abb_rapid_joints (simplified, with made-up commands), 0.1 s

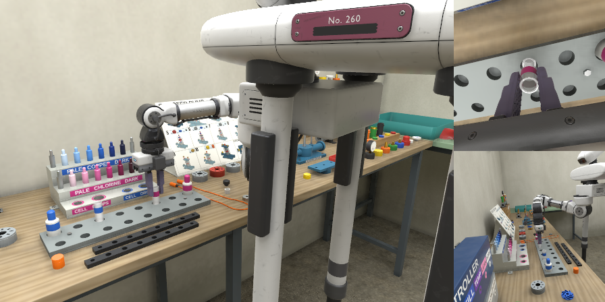R joints 55 101 -84 130 -78 87 -98, 593 70 906, -1 0 -100, -13 -99 0, 21. Torso joints 587. Base. Camera -190 576 1292, 67 -69 -28, -72 -69 0
MoveAbsJ [55.3,100.8,-84.2,130.3,-77.6,87.3,-97.6], v10, fine, tool0;
g_MoveTo 21.2;
Set_torso [587.4];
Set_base [0.0,0.0,0.0];

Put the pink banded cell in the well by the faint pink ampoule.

MoveAbsJ [55.5,101.6,-82.4,129.9,-75.8,88.2,-97.8], v80, fine, tool0;
g_MoveTo 17.3;
Set_base [-0.2,0.1,0.0];
